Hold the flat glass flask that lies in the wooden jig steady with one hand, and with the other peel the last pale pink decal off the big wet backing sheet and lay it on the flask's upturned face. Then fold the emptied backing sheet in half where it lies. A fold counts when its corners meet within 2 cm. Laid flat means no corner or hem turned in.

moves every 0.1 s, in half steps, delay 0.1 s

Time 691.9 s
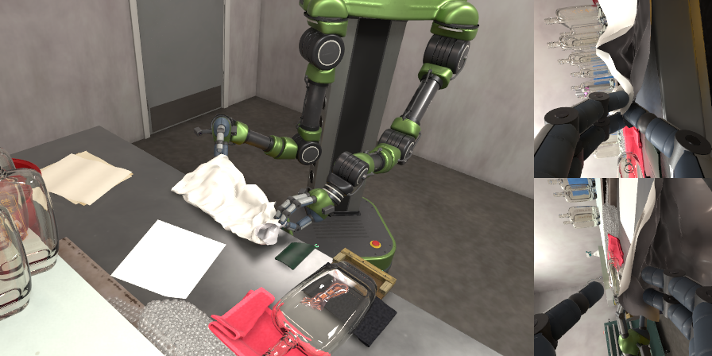C533 R477643489507520402499598520035t500473645i512526647m488526647e549678576 L522655438415506447516598485000t500508645i512497646m488498647e619650538

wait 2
R501498502
hold
Rt500504500i500495500m500495500
hold
Rt500504500i500495500m500495500
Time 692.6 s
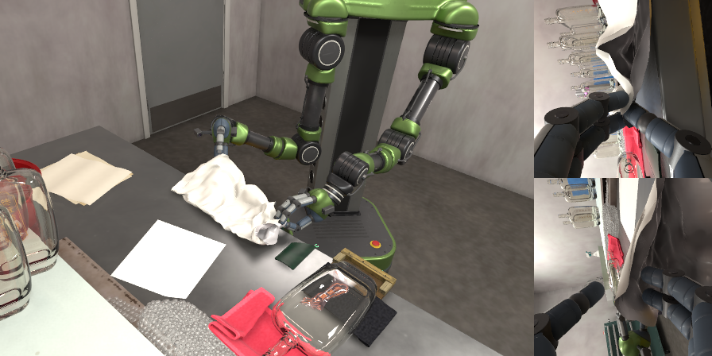C533 R477643488507520402499598520032t500475645i512524647m488524647e549678576 L522655438415506447516598485000t500508645i512497646m488498647e619650538

Rt500504500i500495500m500495500
Rt500504500i500495500m500495500
Rt500504500i500495500m500495500
Rt500504500i500495500m500495500
Rt500504500i500495500m500495500
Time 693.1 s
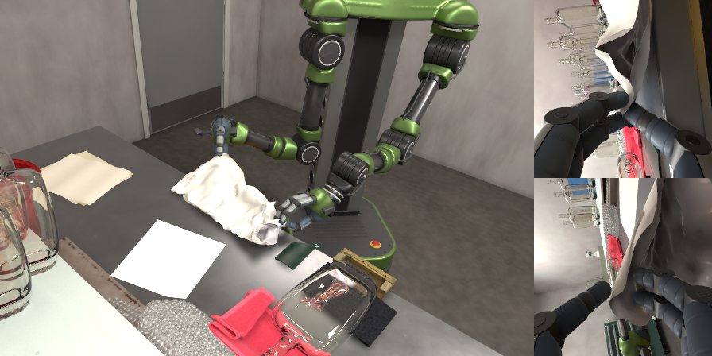C533 R477643488507520402499598520019t500481645i512517647m488517647e549678576 L522655438415506447516598485000t500508645i512497646m488498647e619650538

Rt500504500i500495500m500495500
Rt500504500i500495500m500495500
Rt500504500i500495500m500495500
Rt500504500i500495500m500495500
Rt500504500i500495500m500494500
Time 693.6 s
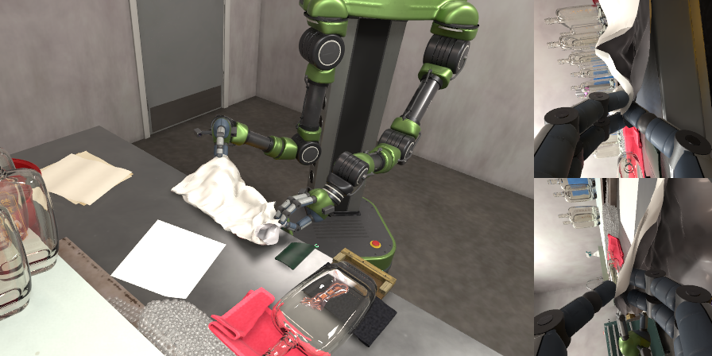C533 R477643488507520402499598520006t500486645i512510647m488510647e549678576 L522655438415506447516598485000t500508645i512497646m488498647e619650538

Rt500504501i500495500m500494500
Rt500505500i500494500m500493499
Rt500506500i500494500m500492499
Rt500503499i500497499m500495498
Rt500510496i500493496m500491496
